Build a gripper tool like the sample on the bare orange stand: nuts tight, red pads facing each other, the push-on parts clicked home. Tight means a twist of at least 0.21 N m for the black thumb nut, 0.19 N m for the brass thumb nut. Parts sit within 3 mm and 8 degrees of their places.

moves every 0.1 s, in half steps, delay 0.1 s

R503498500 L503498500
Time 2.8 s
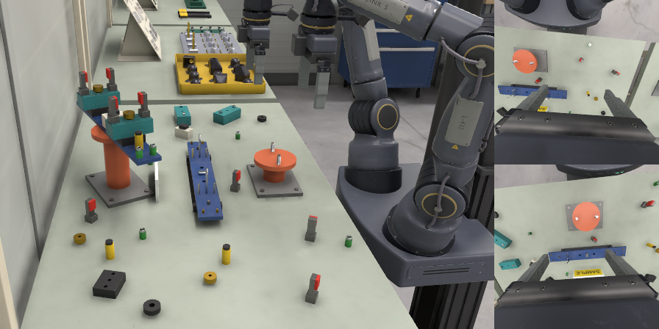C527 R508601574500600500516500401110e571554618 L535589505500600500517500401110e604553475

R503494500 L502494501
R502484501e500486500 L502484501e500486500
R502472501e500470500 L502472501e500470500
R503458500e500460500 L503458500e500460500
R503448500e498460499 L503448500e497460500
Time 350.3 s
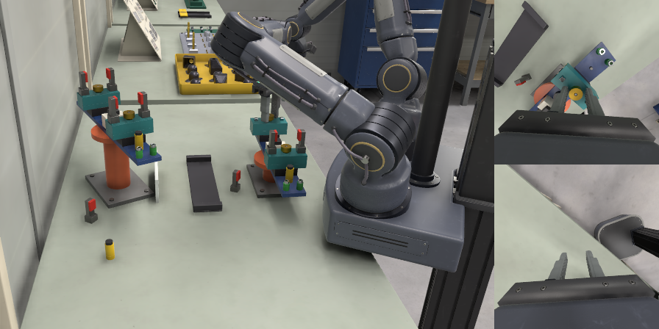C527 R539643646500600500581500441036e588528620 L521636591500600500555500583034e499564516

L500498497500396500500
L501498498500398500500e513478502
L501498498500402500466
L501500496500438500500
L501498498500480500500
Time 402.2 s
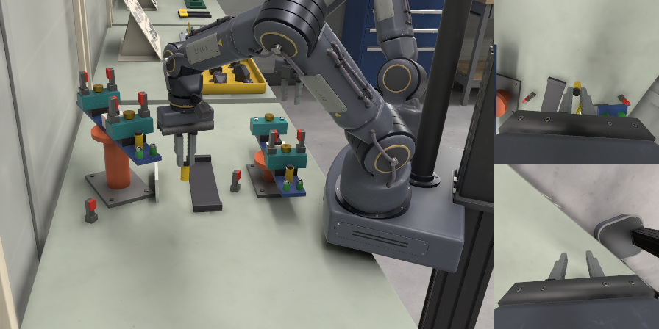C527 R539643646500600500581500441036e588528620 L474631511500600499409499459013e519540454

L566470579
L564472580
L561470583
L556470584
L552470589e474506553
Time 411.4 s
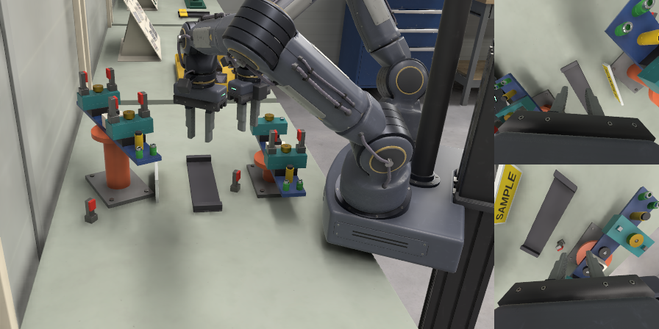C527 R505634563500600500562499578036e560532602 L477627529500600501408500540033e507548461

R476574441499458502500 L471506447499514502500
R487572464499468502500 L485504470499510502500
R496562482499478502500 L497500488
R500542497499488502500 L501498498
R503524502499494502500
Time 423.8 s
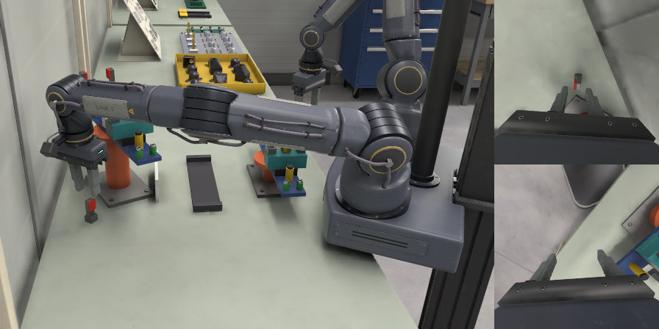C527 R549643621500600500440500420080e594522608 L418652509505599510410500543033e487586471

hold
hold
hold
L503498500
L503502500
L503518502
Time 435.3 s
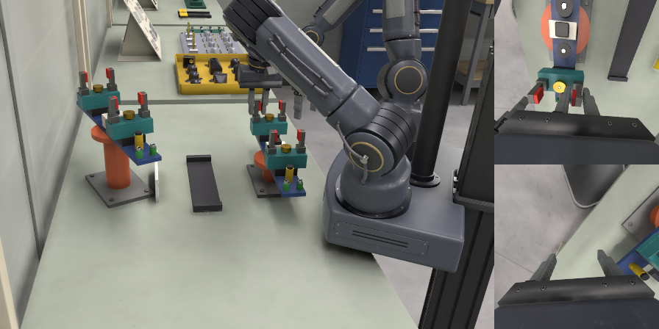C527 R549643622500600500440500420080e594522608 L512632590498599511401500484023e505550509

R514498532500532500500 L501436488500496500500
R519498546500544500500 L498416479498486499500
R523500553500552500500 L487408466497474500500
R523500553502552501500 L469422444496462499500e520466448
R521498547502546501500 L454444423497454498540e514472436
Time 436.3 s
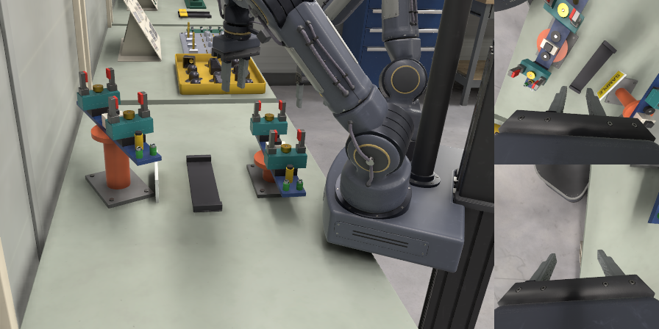C527 R556643641500600500405500469080e594523610 L494606561496600505425500433044e515536484

L440520408495454497528e506500453
L446538417495452497500
L452556429498450496500
R501498498 L467568450498456496500
L482572467498464499500
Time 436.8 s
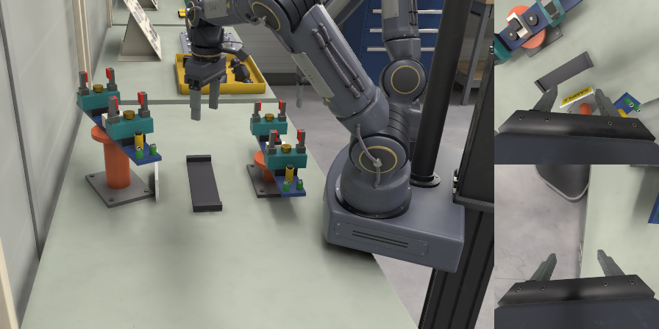C527 R556643640500600500405500469080e593523610 L479616539499600501462500408079e517535473

L492560484498474499500
L499544492498482499500
L502522497500492500500
L503504500
hold
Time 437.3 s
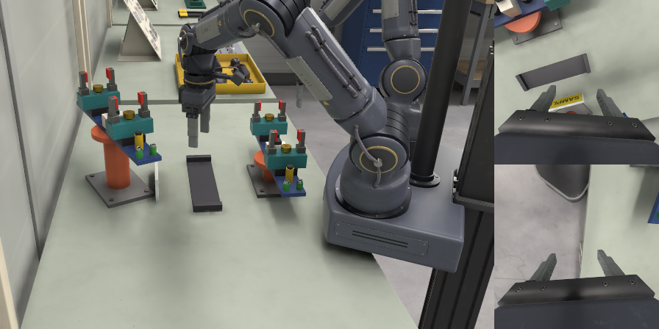C527 R556643640500600500405500469080e594523610 L477628536500600500479500402079e513538473

hold
hold
hold
hold
hold
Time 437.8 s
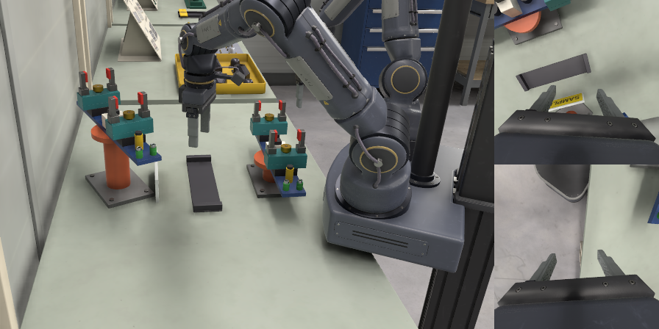C527 R556643640500600500405500469080e594523610 L477628536500600500479500402079e513538473

hold
hold
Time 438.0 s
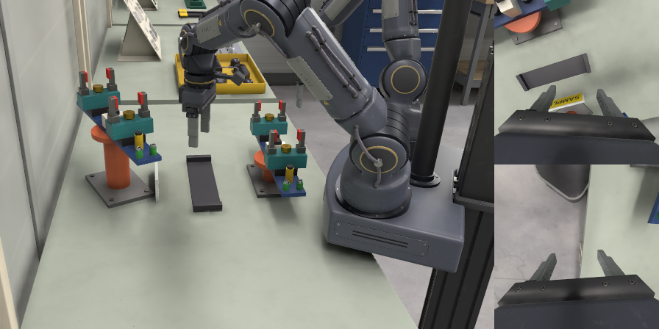C527 R556643640500600500405500469080e594523610 L477628536500600500478500402079e513538473

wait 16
L502500501
hold
L501498498
done
